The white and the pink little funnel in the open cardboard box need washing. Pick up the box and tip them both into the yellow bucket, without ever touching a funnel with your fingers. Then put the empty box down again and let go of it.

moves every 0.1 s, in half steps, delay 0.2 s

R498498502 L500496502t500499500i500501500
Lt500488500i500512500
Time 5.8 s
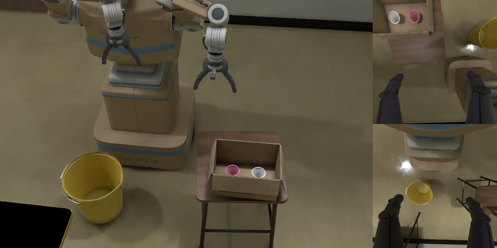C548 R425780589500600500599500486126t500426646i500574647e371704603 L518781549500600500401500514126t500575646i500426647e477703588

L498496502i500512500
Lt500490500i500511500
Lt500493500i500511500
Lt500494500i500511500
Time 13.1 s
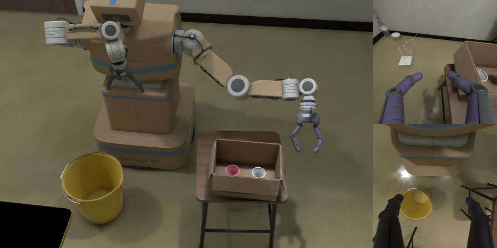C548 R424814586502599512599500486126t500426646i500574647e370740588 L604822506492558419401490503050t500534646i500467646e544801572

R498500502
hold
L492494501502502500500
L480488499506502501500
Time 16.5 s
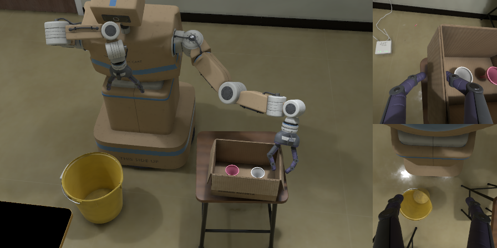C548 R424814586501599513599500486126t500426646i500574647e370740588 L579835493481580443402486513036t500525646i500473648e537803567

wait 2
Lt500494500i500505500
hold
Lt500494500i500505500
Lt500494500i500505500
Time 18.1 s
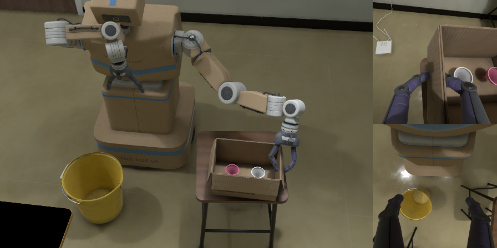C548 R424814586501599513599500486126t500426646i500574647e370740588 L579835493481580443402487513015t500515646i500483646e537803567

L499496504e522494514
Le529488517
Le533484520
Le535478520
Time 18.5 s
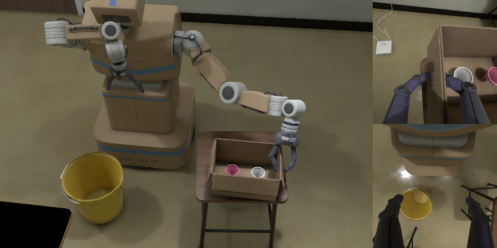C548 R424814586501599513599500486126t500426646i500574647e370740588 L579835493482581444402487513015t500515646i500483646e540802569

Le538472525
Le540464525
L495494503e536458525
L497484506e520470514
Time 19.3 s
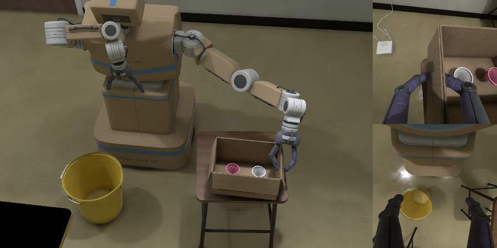C548 R424814586501599513599500486126t500426646i500574647e370740588 L579832493482580443402487513015t500515646i500483646e549792575

L440462471500512502500
L418474459500516502500
L404484455500516502500
L400490456500518502500
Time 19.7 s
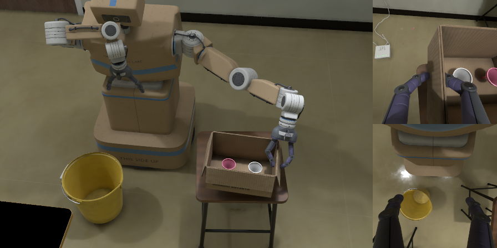C548 R424814586501599513599500486126t500426646i500574647e370740588 L570823488478580444403486519015t500515646i500483646e545788570

L399494460500518500500
L399496462500518500500
L395496464500518502500
L394494467498520502500
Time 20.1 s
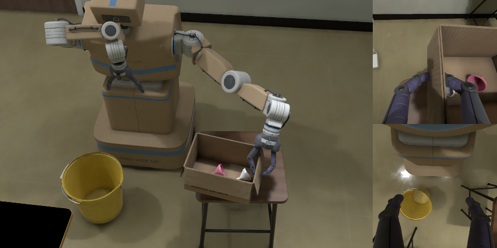C548 R424814586501599513599500486126t500426646i500574647e370740588 L550822478471581448406486531015t500515646i500483646e536787563

L397494472498520502500
L395496474500518502500
L393494475500518500500
L394494480496520497500
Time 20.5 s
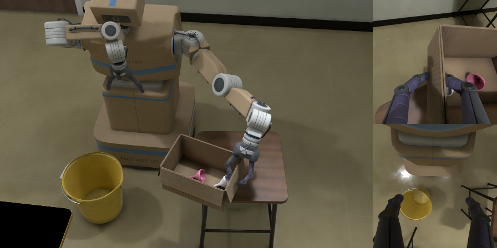C548 R424814586501599513599500486126t500426646i500574647e370740588 L528822470464580452411486544015t500515646i500483646e526785558

L391492483490520496500
L391494487487520496500
L390496489485520493500
L389494495483520493500
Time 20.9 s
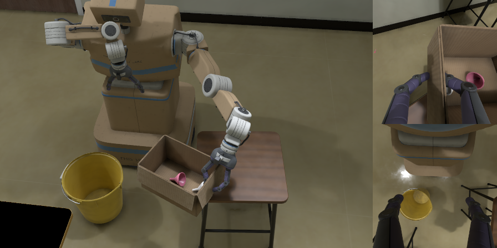C548 R424814586501599513599500486126t500426646i500574647e370740588 L506822465459579455418490556015t500515646i500483646e516786555

L391494497481520493500
L390496501481520493500
L389496505479520494500
L389494509477520494500
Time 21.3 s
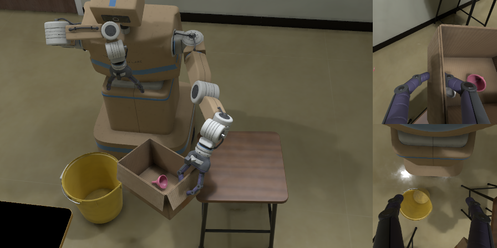C548 R424814586501599513599500486126t500426646i500574647e370740588 L486821462458577451426501567015t500515646i500483646e507791553

L392494512477520494500
L394496514476520496500
L393496518474520498500
L393496522474520498500
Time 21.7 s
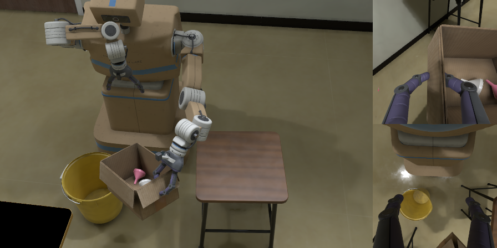C548 R424814586501599513599500486126t500426646i500574647e370740588 L463821462455571446436517575015t500515646i500483646e494800554

L394494524474520498500
L398494529472518497500e477536516
L395496533470518499500
R500498502 L399498535472518499500
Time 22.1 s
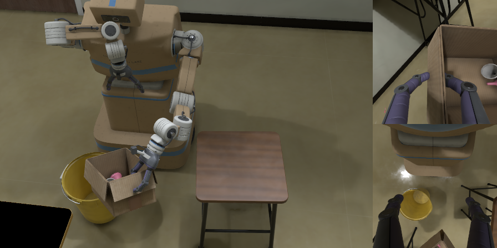C548 R424814586501599513599500486126t500426646i500574647e370740588 L441821466449562440448534579014t500514646i500483646e484809557

L398496539471520501500
L399494541471520501500
L401494544469518503500
L402494548469518505500
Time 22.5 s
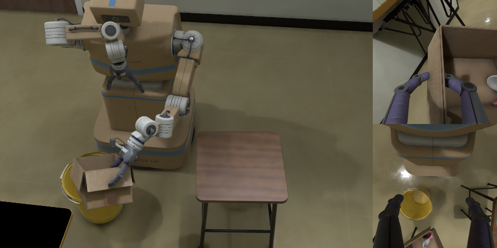C548 R424814586501599513599500486126t500426646i500574647e370740588 L416820473440548435460553575014t500514646i500483646e478819564

L406494549471518505500
L415494548473516505500
L427494544475512504500
L441494538479510504500
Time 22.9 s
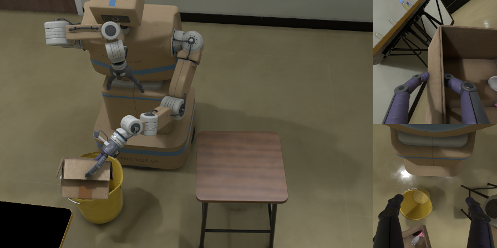C548 R424814586501599513599500486126t500426646i500574647e370740588 L398819481432534435468566568014t500514645i500483646e475824568

L454494529485508506500t500476488i500536479
L475498518491506503500
hold
hold
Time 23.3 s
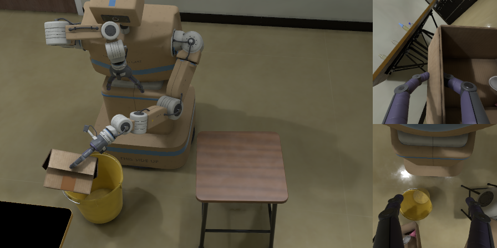C548 R424814586502599513599500486126t500426646i500574647e370740588 L384818489426521436471575559014t500514645i500483646e471828572

hold
hold
hold
L502496500
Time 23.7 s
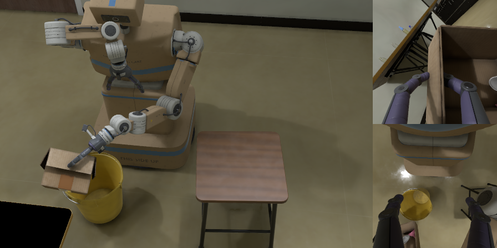C548 R424814586502599513599500486126t500426646i500574647e370740588 L383818490426521436471576558014t500514645i500483646e471828572

hold
hold
hold
L502498513493500503500
L504502525485502504500e518524511
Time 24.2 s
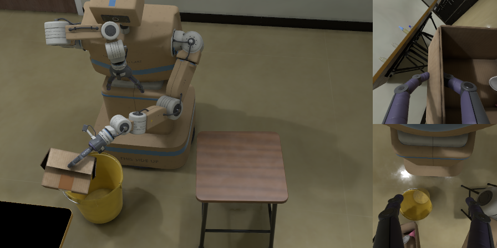C548 R424814586502599513599500486126t500426646i500574647e370740588 L383818489426521436471576559014t500514645i500483646e471828572

L504506535479504506500
L505510541474504508500
L507516552470504509500
L510520559466504510500
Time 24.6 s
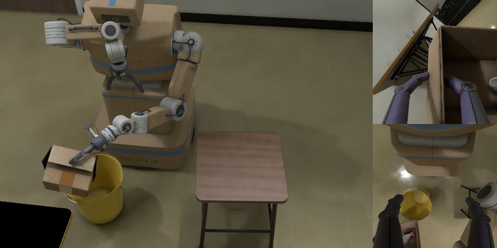C548 R424814586502599513599500486126t500426646i500574647e370740588 L384820496424509436469582548014t500514645i500483646e476835577

L512526561464504510500
L512530561466504510500
L514532561465504512500
L516530562463504514500
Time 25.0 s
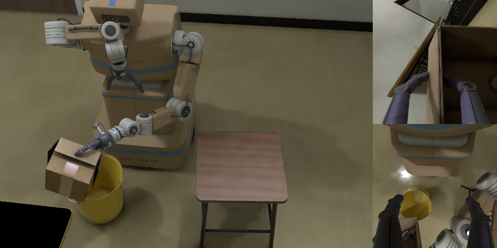C548 R424814586502599513599500486126t500426646i500574647e370740588 L386825508422489438465589528014t500514645i500483646e482846587

L518518560463504514500
L518508560465504512500
L518506560467506513500
L520508560467506515500
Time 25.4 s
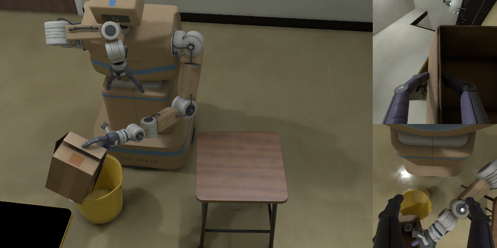C548 R424814586502599513599500486126t500426646i500574647e370740588 L390829521423467446458590506014t500514645i500483646e487851596

L522510559465504516500
L522512559465504516500
L521512554467504515500
L520512548469504513500
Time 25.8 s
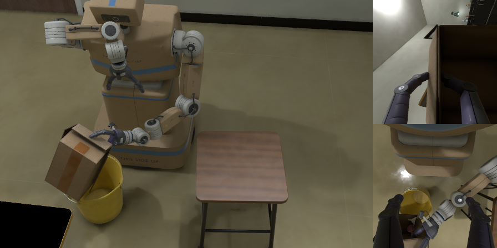C548 R424814586502599513599500486126t500426646i500574647e370740588 L394831531425450457450586488014t500514645i500483646e490853599

L519510542471504513500
L518510538476502512500t500478489i500537478
L515510533480502511500
L511508528482502509500
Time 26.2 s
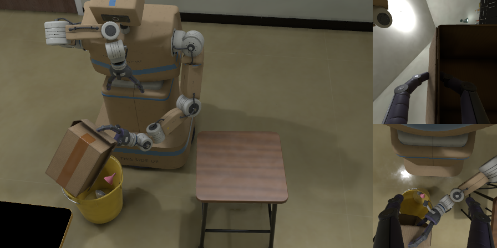C548 R424814586502599513599500486126t500426646i500574647e370740588 L399834543430435472441576471014t500513645i500483646e491853600

L508506522485502507500
L507504515489502506500
L505500509493502503500
hold
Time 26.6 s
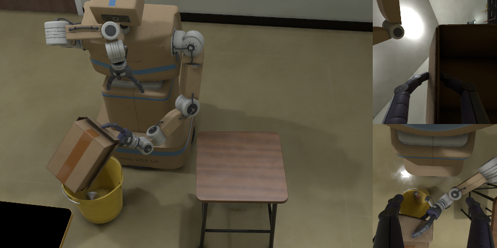C548 R424814586501599513599500486126t500426646i500574647e370740588 L401836547433429479438570465014t500513645i500483646e490853599

L500496502498500502500
hold
L500496500
L500496498
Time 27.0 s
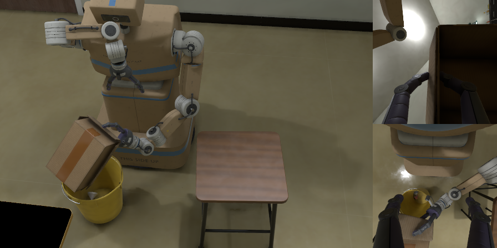C548 R424814586501599513599500486126t500426646i500574647e370740588 L401837548433428481437568464014t500513645i500483646e489852598

L504486489504496501500
L508474475508492501500
L517462458514488502500
L525454448517486505500
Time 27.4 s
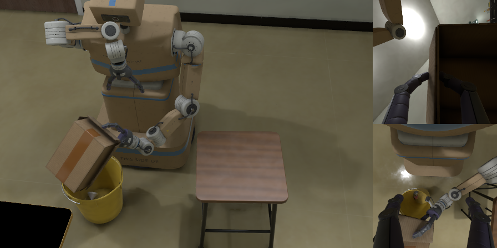C548 R424814586502599513599500486126t500426646i500574647e370740588 L402834545434428477438569464014t500513645i500483646e490853599

L535446439523482508500
L543444436527478509500
L551446440529476509500
L559448443531476511500e503510527
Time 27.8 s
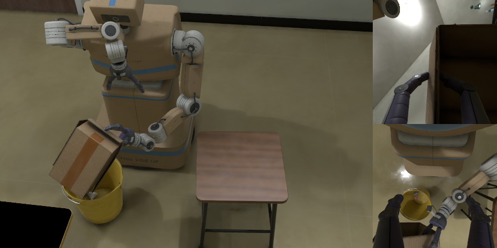C548 R424814586502599513599500486126t500426646i500574647e370740588 L409825532441431458439572467014t500513645i500483646e492854603

L562454448528478513500
L563458452528480515500
L566462457528480515500
L570464459529480517500
